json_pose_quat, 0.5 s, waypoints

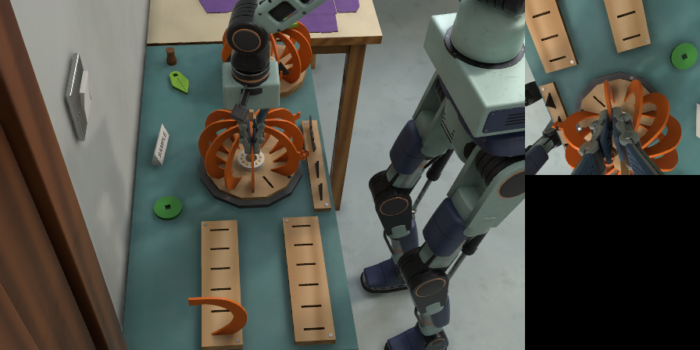R 492 63 950, -2 -5 -100, 99 -14 -1, 3. Base. Camera 641 892 1848, -13 -63 -76, -98 19 1
{"arm": {"position": [0.492, 0.063, 0.950], "rotation": [0.013, 0.753, 0.657, -0.022], "gripper": 0.003}, "base": [0.000, 0.000, 0.000]}

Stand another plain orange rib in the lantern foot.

{"arm": {"position": [0.492, 0.062, 0.938], "rotation": [0.008, 0.754, 0.657, -0.018], "gripper": 0.000}}
